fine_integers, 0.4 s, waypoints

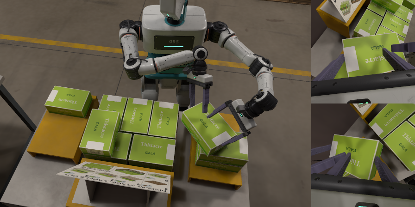R 469 118 1104, 56 6 -83, -69 -51 -51, 81. L 587 194 1102, 3 -54 -84, -88 -42 23, 128. Base. Camera 1115 -88 2068, -57 0 -82, -2 100 1
46853,11844,110423,-23770,13157,-6834,8079,58733,19416,110241,22752,-13342,4270,12800,0,0,0

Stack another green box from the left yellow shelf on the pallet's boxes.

47850,12060,111023,-23096,13032,-7107,7607,57721,18307,110580,22270,-13331,4001,12640,521,-132,-2374
